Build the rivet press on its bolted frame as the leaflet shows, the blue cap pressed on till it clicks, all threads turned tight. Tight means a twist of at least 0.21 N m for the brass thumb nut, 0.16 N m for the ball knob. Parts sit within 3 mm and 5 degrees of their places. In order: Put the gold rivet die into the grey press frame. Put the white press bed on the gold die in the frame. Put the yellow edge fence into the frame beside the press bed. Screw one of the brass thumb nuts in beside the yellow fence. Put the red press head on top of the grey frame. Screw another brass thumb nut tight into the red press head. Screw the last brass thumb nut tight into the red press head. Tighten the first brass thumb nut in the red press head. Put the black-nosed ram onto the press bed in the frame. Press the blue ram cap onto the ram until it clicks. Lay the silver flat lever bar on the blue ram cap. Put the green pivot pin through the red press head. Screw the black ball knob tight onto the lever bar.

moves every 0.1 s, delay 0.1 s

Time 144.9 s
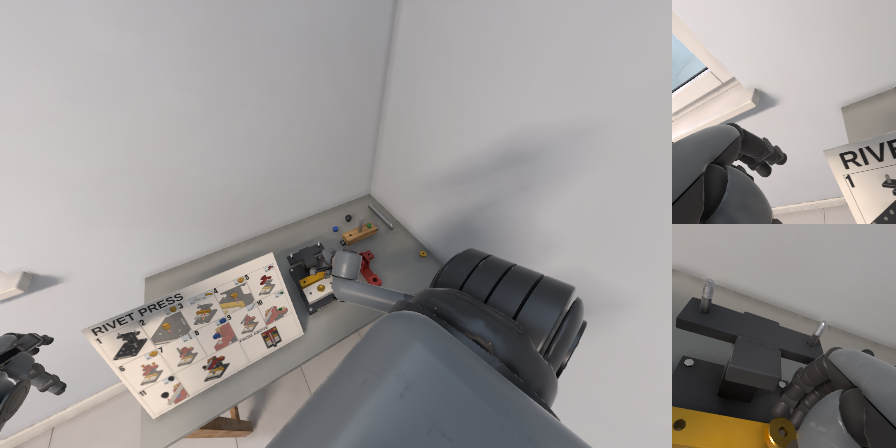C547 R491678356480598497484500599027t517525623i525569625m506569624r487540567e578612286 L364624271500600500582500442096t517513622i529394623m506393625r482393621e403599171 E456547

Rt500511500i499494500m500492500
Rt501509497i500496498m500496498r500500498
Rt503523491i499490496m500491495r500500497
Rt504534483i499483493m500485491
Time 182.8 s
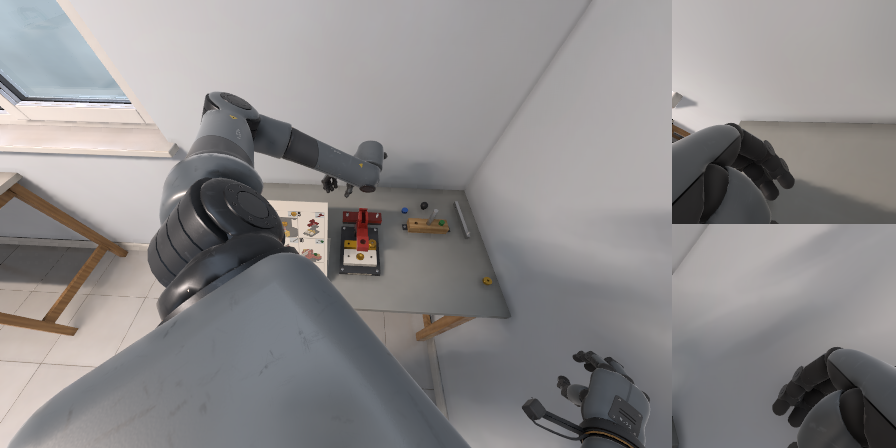C556 R617634251537588531567452557036t517520623i526573625m506573624r487540566e557599137 L502651390494599491578499438043t516483623i526424624m506423624r485423621e451561346 E550555

L480512501499482501500
L480512501499482501500
L478513500498481501500
L478513500498481500500
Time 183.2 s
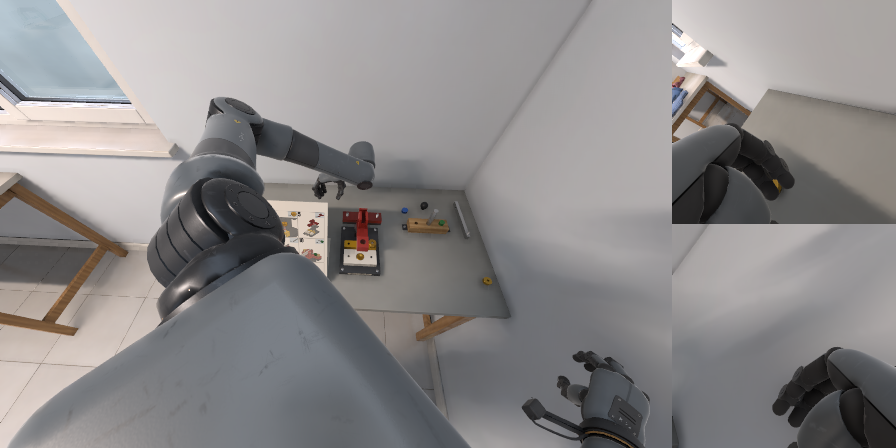C556 R617634251537588531567452557036t517520623i526573625m506573624r487540566e557599137 L493657390495599488592500462043t516483623i526424624m506423624r485423621e452563346 E550555

L478513500499482500500
L477513499499482501500
L476513498498481501500
L475514498498481500500
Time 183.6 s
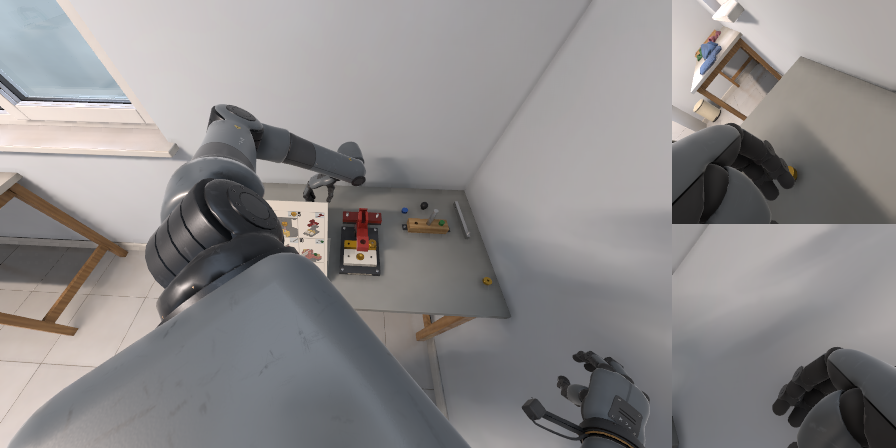C556 R617634251537588531567452557036t517520623i526573625m506573624r487540566e557599137 L483663390498599485599500489043t516483623i526424624m506423624r485423621e451566346 E550555

L474515499499482500500
L473516498499482500500
L472517498498482500500
L470517498498482499500
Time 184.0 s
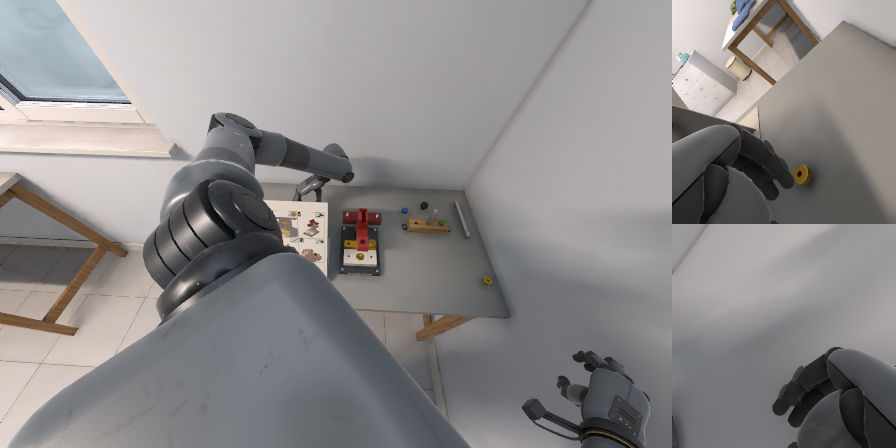C556 R617634251537588531567452557036t517520623i526573625m506573624r487540566e557599137 L472669389503599483598500518043t516483623i526424624m506423624r485423621e450569344 E550555

L469518498499483499500
L470517498499485500500
L475514498499488500500
L482510499500492500500
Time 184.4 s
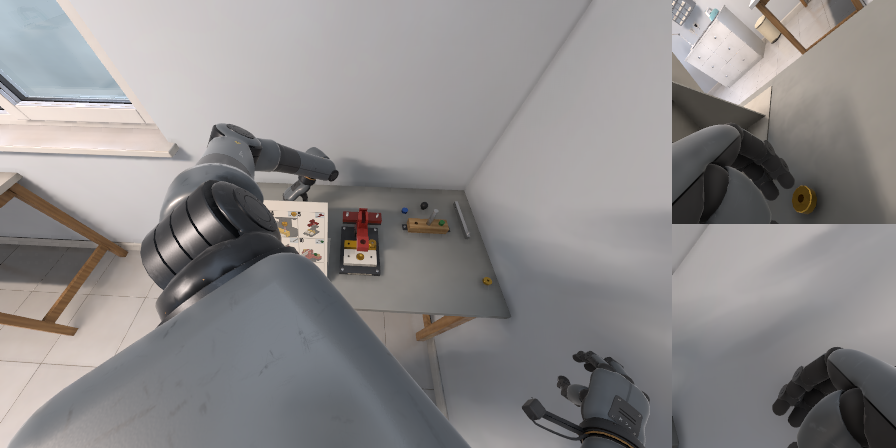C556 R618634251537588531567452557036t517520623i526573625m506573624r487540566e557599137 L459677388508598483591500541043t516483623i526424624m506423624r485423621e449573343 E550555

L490505499
L497501500500499500500
L500500500
L501500500
